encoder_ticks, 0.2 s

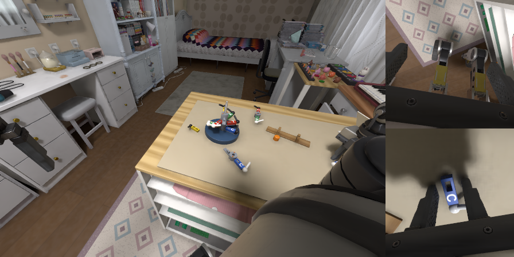R joints 85 132 -106 92 -87 71 70, 59 -650 22, 0 0 -100, -93 36 0, 33. L joints 111 42 -90 112 -70 97 -108, 378 142 228, 0 0 -100, 0 -100 0, 110. Torso joints 351. Base. Head -34 41. Camera 109 -48 441, 62 -43 -66, -57 -82 0
3015,3549,847,3095,1056,2851,2844,33,3308,2526,1022,3327,1246,3147,814,110,351,0,0,2048,1656,2518

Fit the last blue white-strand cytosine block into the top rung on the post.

3015,3549,847,3095,1056,2850,2844,10,3308,2526,1022,3327,1246,3147,814,110,351,0,0,2048,1657,2518
